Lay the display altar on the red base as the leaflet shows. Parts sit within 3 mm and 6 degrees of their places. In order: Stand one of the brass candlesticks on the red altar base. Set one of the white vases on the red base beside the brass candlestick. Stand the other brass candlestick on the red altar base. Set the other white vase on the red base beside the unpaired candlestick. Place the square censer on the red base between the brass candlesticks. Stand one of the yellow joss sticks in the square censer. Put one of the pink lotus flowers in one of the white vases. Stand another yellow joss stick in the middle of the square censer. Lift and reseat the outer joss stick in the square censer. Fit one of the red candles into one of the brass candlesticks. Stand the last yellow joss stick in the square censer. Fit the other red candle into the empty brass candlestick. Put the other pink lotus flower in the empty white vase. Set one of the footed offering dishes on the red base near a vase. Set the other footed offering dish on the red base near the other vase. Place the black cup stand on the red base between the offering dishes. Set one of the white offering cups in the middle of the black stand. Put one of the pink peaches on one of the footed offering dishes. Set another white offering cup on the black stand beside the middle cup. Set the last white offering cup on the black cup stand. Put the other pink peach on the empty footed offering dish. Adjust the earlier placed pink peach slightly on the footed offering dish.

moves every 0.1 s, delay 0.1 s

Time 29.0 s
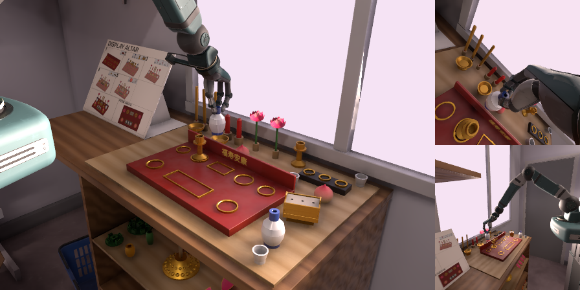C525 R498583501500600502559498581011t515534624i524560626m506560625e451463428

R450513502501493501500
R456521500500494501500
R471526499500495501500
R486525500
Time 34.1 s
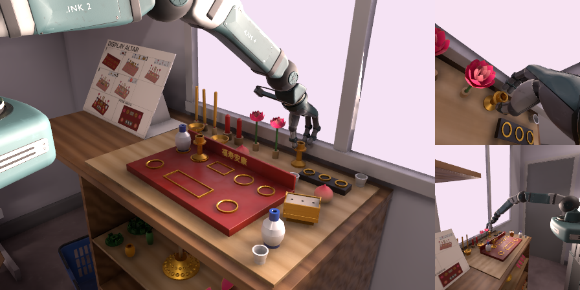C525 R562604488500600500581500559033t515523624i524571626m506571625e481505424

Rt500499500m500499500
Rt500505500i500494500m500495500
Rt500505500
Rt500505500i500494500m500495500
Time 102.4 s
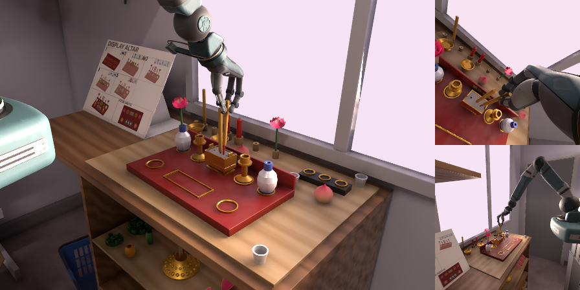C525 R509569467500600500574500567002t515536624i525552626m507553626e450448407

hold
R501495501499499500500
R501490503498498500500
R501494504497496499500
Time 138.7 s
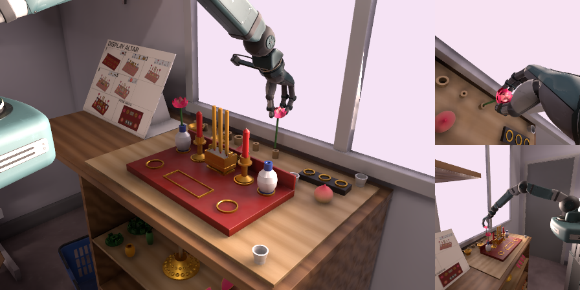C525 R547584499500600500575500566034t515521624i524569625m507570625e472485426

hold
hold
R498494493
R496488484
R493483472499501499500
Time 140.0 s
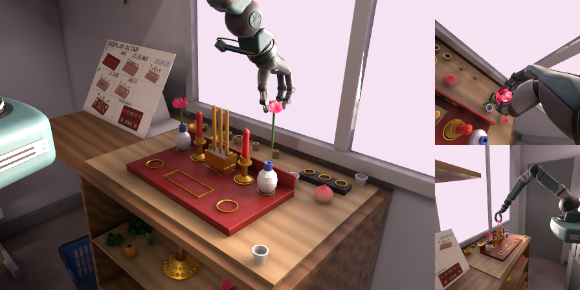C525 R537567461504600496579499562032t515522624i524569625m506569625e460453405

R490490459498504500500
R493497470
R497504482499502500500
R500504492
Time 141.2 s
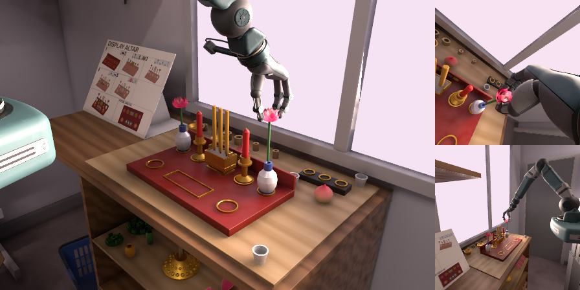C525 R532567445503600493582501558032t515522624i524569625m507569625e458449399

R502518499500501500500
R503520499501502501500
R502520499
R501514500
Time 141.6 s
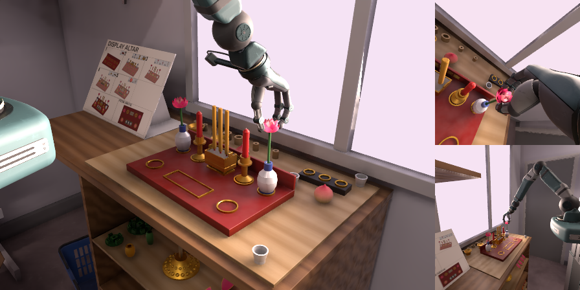C525 R533575444502600494583502556032t515522624i524569625m507569625e463454402

R500508500
hold
hold
hold
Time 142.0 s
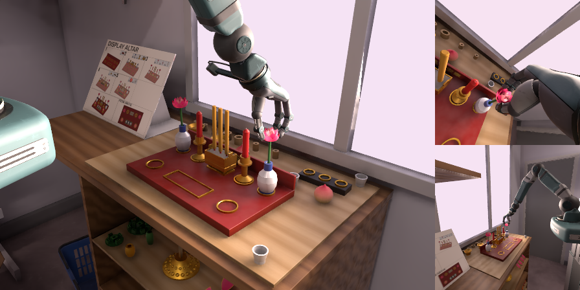C525 R533578444502600494583502556032t515522624i524569625m507569625e464455402

Rt500503499i500498499m500497499
Rt500501500i500499500m500499500
Rt500498500i500503500m500502500
Rt500496500i500505500m500505500
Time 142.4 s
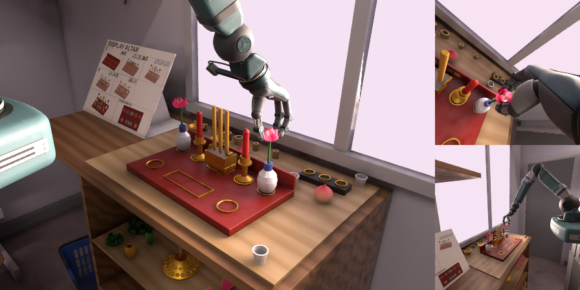C525 R533578444502600494583501556034t515520624i524569625m507570626e464455402

Rt500490500i500512500m500512500
hold
Rt500496500m500506500
hold
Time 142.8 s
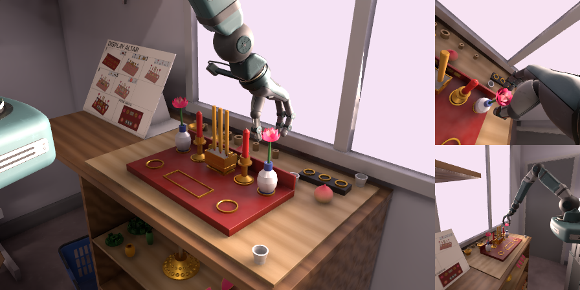C525 R533578444502600494583501556054t515512624i524581625m507581626e464455402

hold
hold
R500495500
R500485500
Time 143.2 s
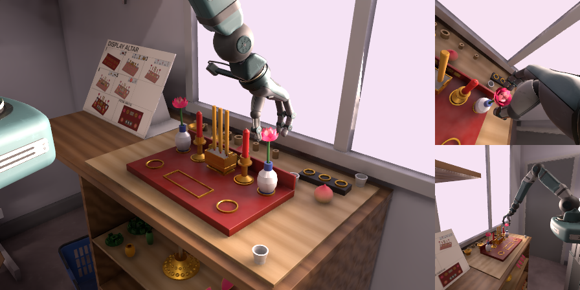C525 R533577444502600494583501556054t515512624i524581625m507581626e463454402

R500481508t500493500i499507500m500507500
R500483524501498501500
R501493538502497502500i500505500
R499506545502497502500
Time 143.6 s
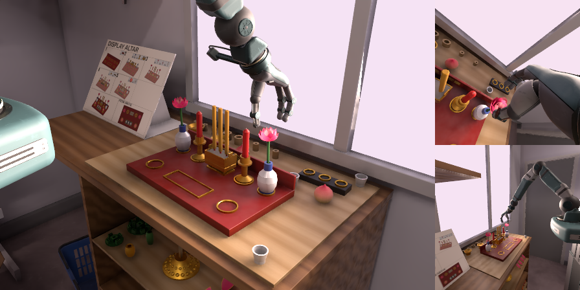C525 R534571454501600495581502558066t515506624i524587625m507588626e461453404

R496515547503498503500
R493519546504499503500
R491520545504499503500
R489521544504499503500
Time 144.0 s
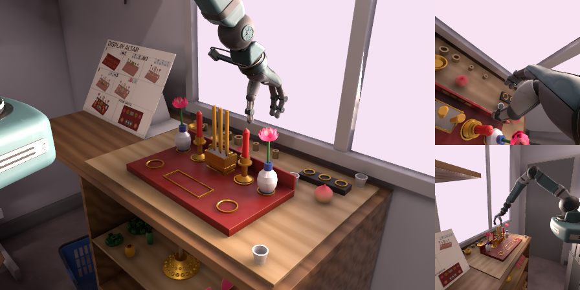C525 R531579474496600500580503560067t515506624i524588626m507588626e464463415

R486523543504500503500
R483524541504500504500
R481524540503500504500
R480523539503499503500
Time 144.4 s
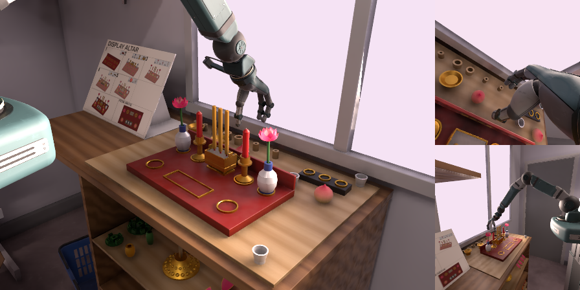C525 R524589492490599504580505560067t515506624i524588626m507588626e465473425

R478523538503499503500
R475524537503499503500
R474524534503498503500
R474524531502498502500
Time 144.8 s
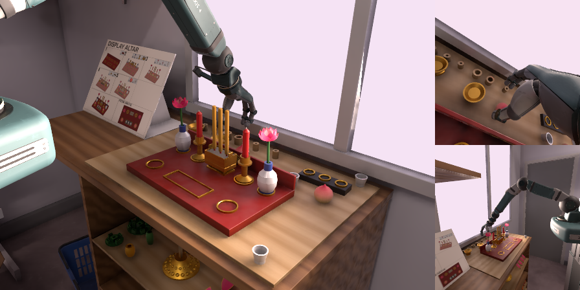C525 R514600508486599508578506562067t515506624i524588626m507588626e462484435

R478521525502498502500
R484516517501498501500
R491510509
R496504504
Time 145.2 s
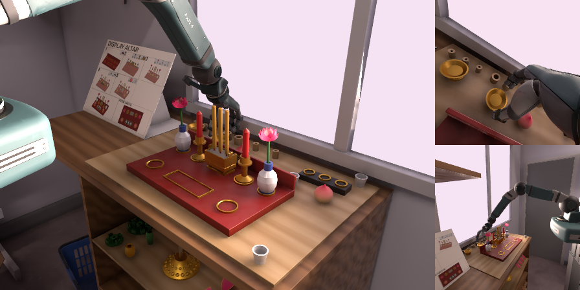C525 R507607516484598509576507564067t515506624i524588626m507588626e460491440

hold
hold
hold
R500507499
R499514499t500502500m500499500
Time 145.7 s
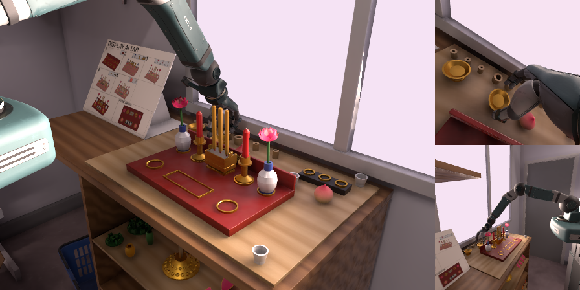C525 R506608516484598509576507565067t515506624i524588626m507588626e460492440

R499515500t500501500i500499500
R500512500
R500507500
hold
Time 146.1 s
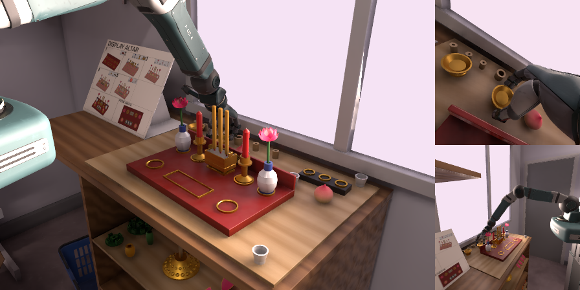C525 R506614516483598509576507565065t515507624i524587626m507587626e460496441

hold
Rt500505500i500495500m500495500
hold
Rt500505500i500495500m500495500
Rt500504500i500495500m500494500
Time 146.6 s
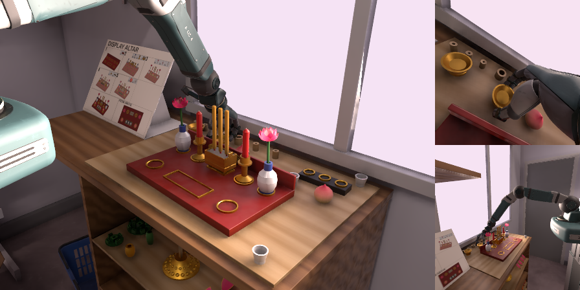C525 R506614516483598509576507565057t515511624i524583626m507583626e460496441

Rt500504500i500495500m500494500
Rt500504500i500495500m500494500
Rt500499500i500499500m500499500
Rt501504500i500499500m500498499
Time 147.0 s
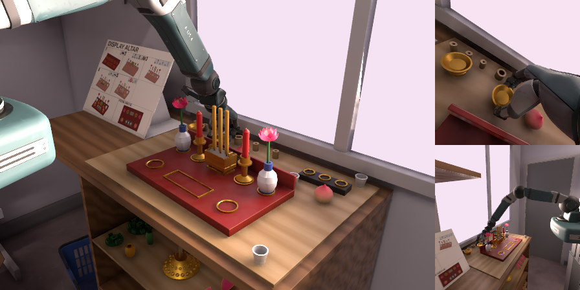C525 R506614516483598509576507565051t515512624i524578626m507577626e460496441

Rt501509499i499497499m499497498
Rt501512499i499495499m499495498
R500498500
R500493500t500511499i500494499m500494499
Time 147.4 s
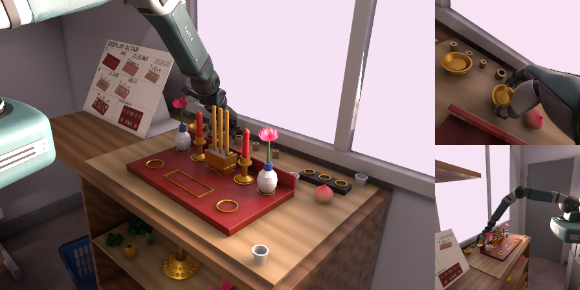C525 R506614516483598509576507565048t515514624i524578625m506577625e460496441

R500487499
R500485499i500494500
R500486500
R500492500
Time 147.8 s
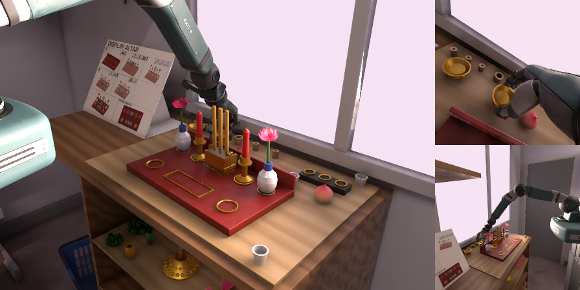C525 R506608516484598509576507565048t515514624i524578625m506576625e460491440

hold
hold
R500490499
R499478499
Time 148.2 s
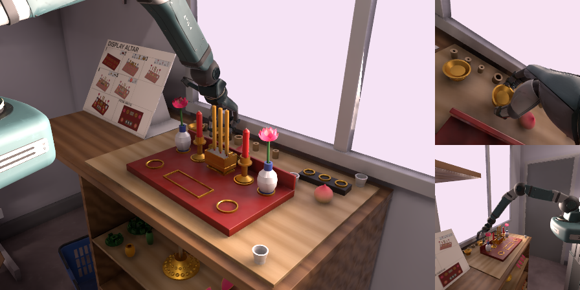C525 R506606516483598509576507564048t515514624i524578626m506576625e459490439

R498465496
R497456493
R496452488
R493453482500501500500
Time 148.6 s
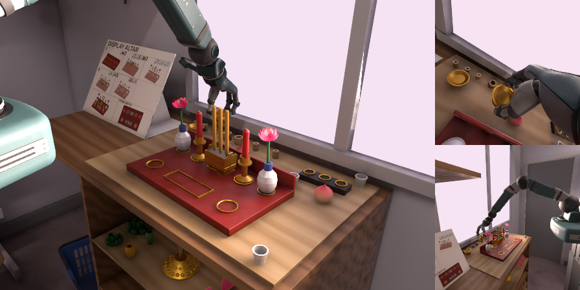C525 R505588513484598509576507564048t515514624i524578626m506576625e456475434

R489457476
R484463470
R478472465
R473481463
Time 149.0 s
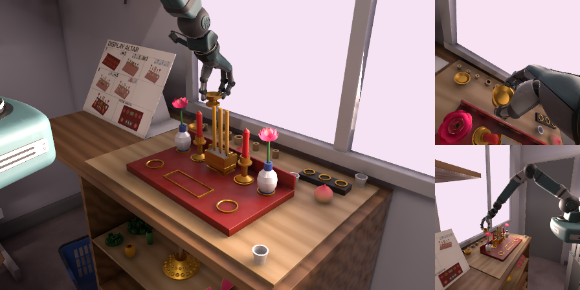C525 R498572500485598510577506564048t515514624i524578626m506576625e449457423

R467490464
R463498466499498501500
R460507471499497501500
R458515476499496501500
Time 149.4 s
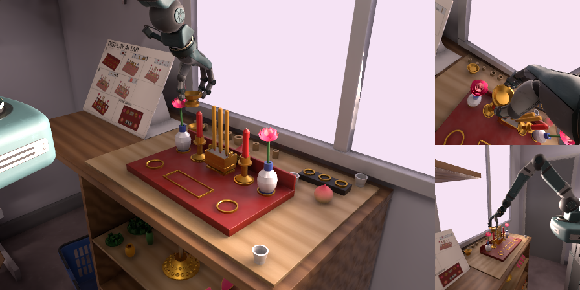C525 R483570485484598509575506565048t515514624i524577626m506576625e441448415

R460523482499495500500i499495499m501496500
R463531487500494500500
R469539491500495500500
R475544494500496501500
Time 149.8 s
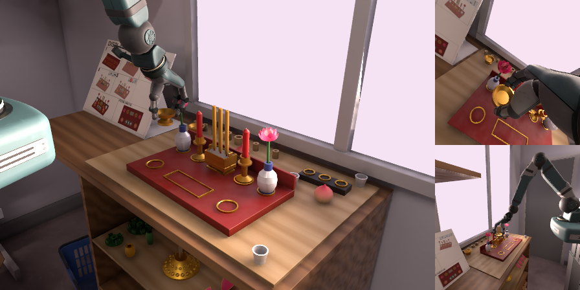C525 R467584478483598508570506571048t514515624i524578625m507577626e440451420

R482546497500497501500
R489546499500498500500
R494538500
R497528500
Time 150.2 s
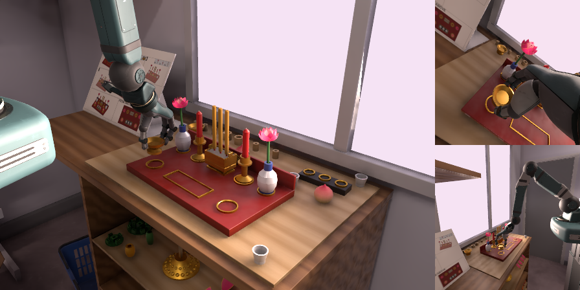C525 R462603478483598507568507573048t514515624i524578625m507577626e445464433

R499518499500500500500
R500510499
R500505500
R500503500
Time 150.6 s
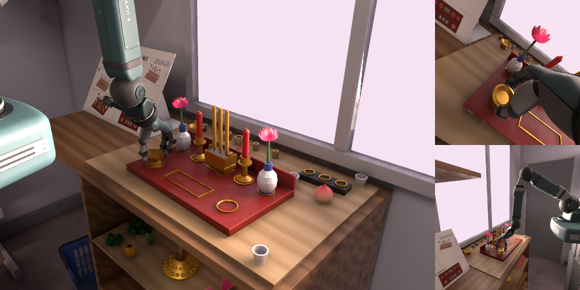C525 R461609477483598507568507573047t514515624i524578625m507577626e446469436

hold
hold
hold
Rt502507500i499496500
Rt501502500i500499500m500499500
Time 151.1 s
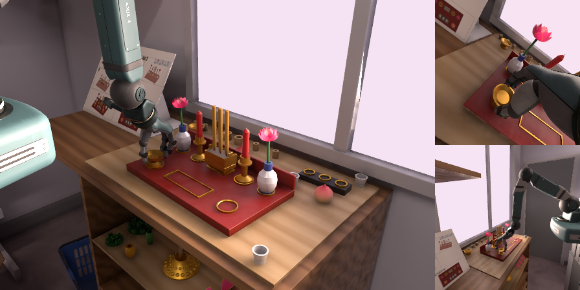C525 R461609477483598507568507573047t514515624i524578625m507577626e446469436

Rt500499500i500501500m500501500
Rt499497500i500503500m500503500
Rt499495500i500505500m500505500
Rt500490500i500510500m500512500
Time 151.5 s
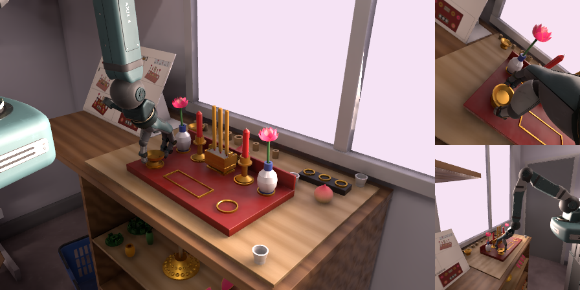C525 R461609477483598507568507573053t514512624i524581625m507580626e446469436

Rt501492500i500507500m500509500
Rt501496500m499505499
R500498500
R500489500
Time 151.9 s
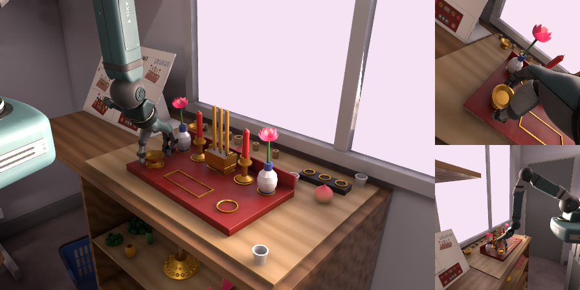C525 R461609477483598507568507573068t515505625i524588625m506588625e446469436

R500478500
R500464501500499500500
R500453503
R499448506500498500500
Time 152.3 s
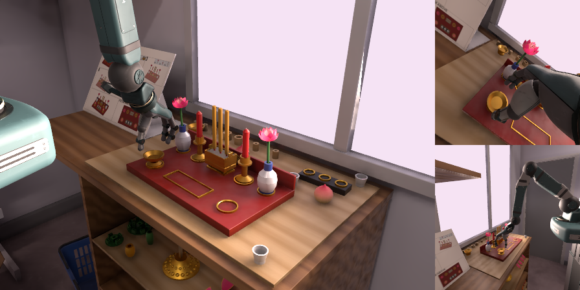C525 R461594478483598507567506574068t515505625i524588625m506588625e441457427

R499448510499497499500t500497500i500503500m500503500
R498452518499496499500
R498459527500494498500
R500479538500490496500i500501500
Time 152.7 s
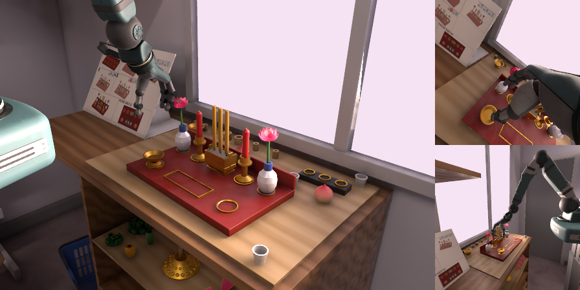C525 R461573486485599506562505578073t515502625i524590626m506591625e433446416

R502501547499487494500
R504517549500487493500
R507525546500487492500
R510528544500488491500
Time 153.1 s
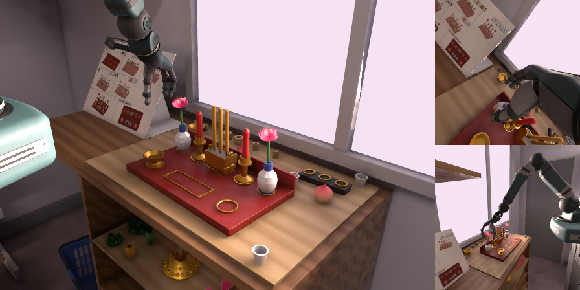C525 R463578506495600502546501589074t515502625i524591626m506591625e436455428

R513529543501488491500
R516530542501489491500
R519529540501490491500
R523529538501492492500
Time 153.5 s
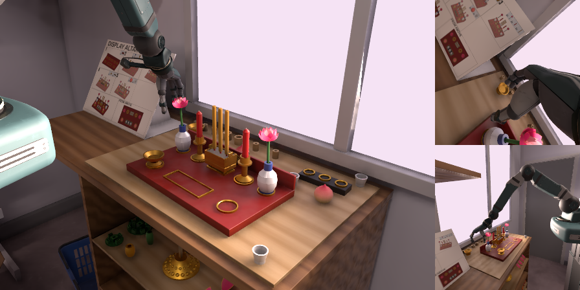C525 R471590524507600502530496595074t515502625i524591626m506591625e440472441

R526529536501493492500
R527530534501495493500
R526529530501496495500
R520524520501498496500
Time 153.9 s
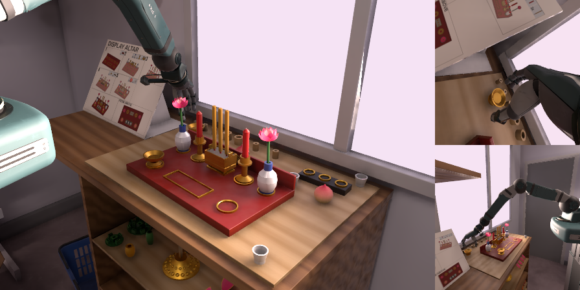C525 R482602539517599503521494597074t515502625i524591626m506591625e445493449

R513518511
R507510505
hold
hold
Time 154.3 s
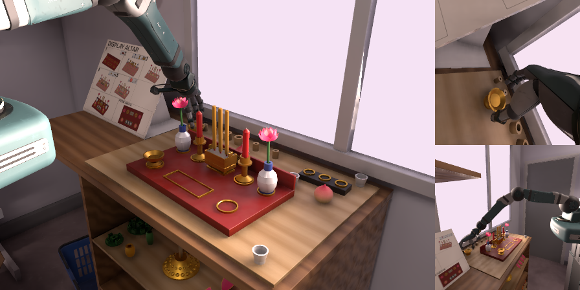C525 R486607543518598503521493598074t515502625i524591626m506591625e447500450

R500500499500500500500
R500501500
R501507500
R502513499t500504500i500496500m500495500
R501515499
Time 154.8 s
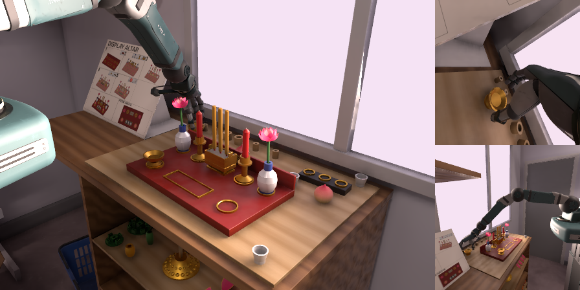C525 R486610542518598503521493598072t515503625i524590626m506590625e447503450

R500512499t500501500i500501500m501500500
R500507499t500504500i500498500m500498500
Rt500502500i500499500m500499500
Rt500503500m500498500
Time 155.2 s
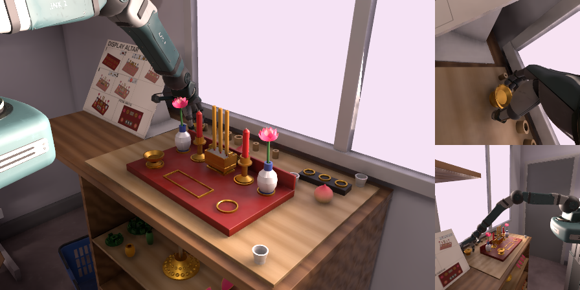C525 R486614542519598503521493598065t515507625i524587626m506587625e447505451

Rt500507500i500496500m500495500
Rt501509500i499495500m500494500
Rt501509500i499494500m500493500
Rt500509499i500494499m500494499
Rt500508499i500494499m500493499
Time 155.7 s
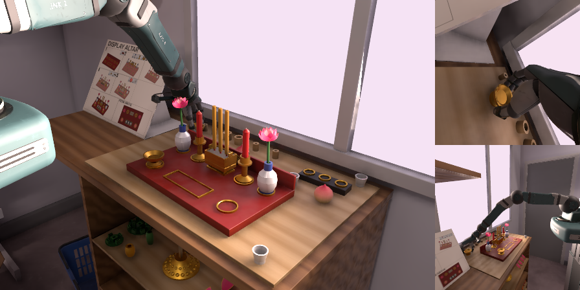C525 R486614542519598503521493598051t516515625i523582626m506581625e447505451

R500500500t500509499i500494500m500493499
R500499500m500493499
R500493500t500510499i500495500
R500487500
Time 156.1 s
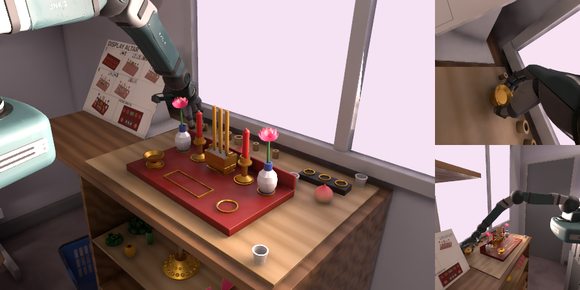C525 R486613542518598503521493598049t516515625i524579626m506579625e447504451

R500485500
R500487500
R500492500
R500497500
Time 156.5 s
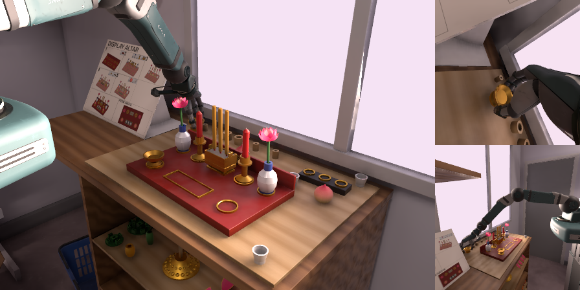C525 R486608542519598503521493598048t515515625i524579625m507579625e447500450

hold
hold
R500488499
R500476498
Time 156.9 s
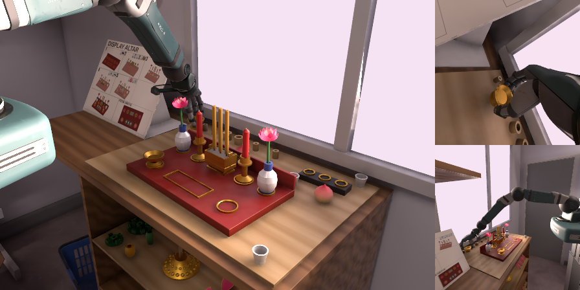C525 R486606542518598503521493598048t515515625i524579625m507579625e447499450

R500462495
R499453490
R499450483500501500500
R499452476
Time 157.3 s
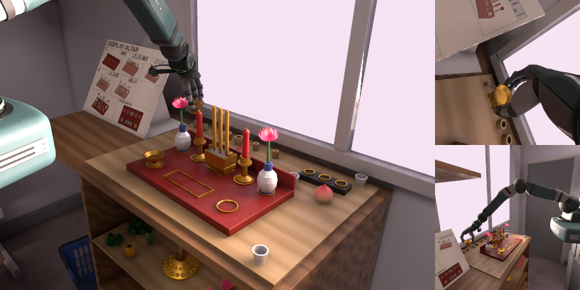C525 R486587538519598504521492597048t515515625i524579625m507579625e445482444

R499456469499502501500
R499462463499503501500
R500469456499503501500
R501476451499504500500t501510498i499496499
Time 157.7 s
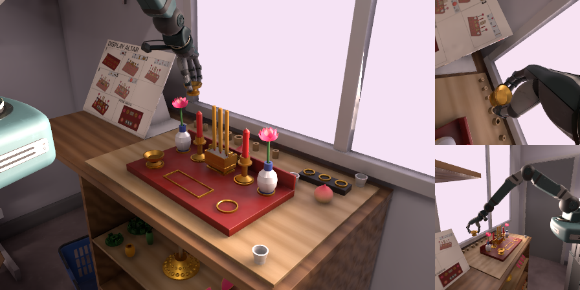C525 R485570522519598502525493596048t515515625i524579625m507579625e442462432

R503482449499505500500
R505488447499506501500
R507493446499506501500
R508497446499507501500
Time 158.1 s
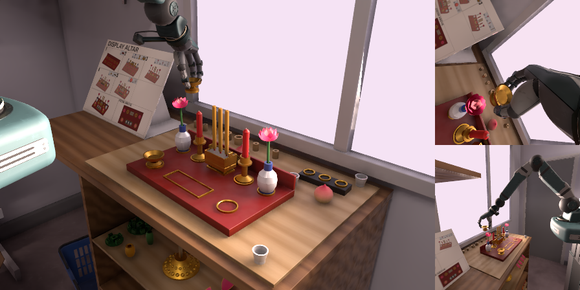C525 R487564499518598501533493594048t516516624i524579625m506579625e440450419

R509501446499508501500
R511504446499508500500
R514506446499509500500
R515507446499510501500
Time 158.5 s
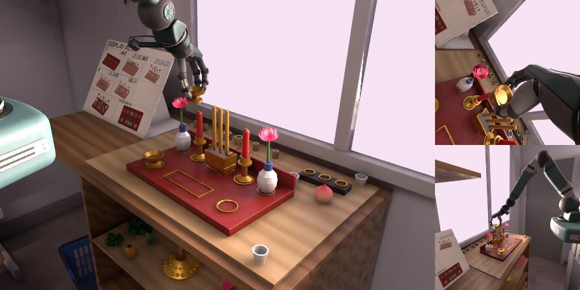C525 R491565476518598498545493589048t516516624i524579625m506579625e440444409

R516510447499510501500
R518512449499511500500
R520515450499511500500
R520519451499512501500
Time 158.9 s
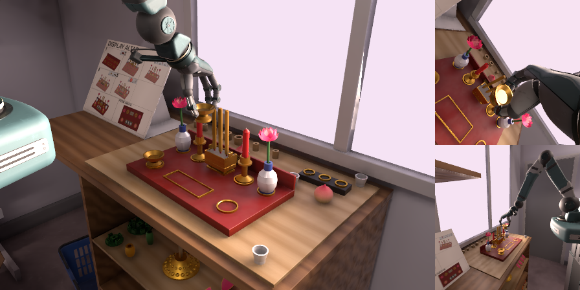C525 R497571454516599495559494581048t516516624i524579625m506579625e444443402

R520524453499512501500
R520528457499511500500
R519534461499510500500
R518540466499509500500
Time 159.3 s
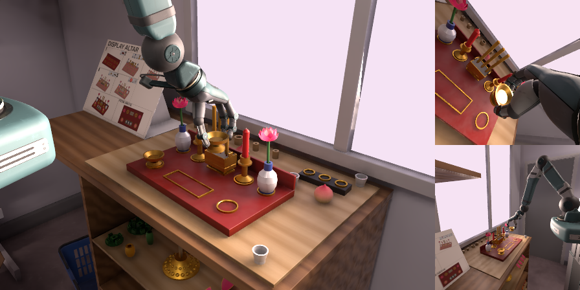C525 R505583436514599492572496570048t516516624i524579625m506579625e456449402

R514545474500507499500
R510547482500505499500
R506541489
R503531495500501500500
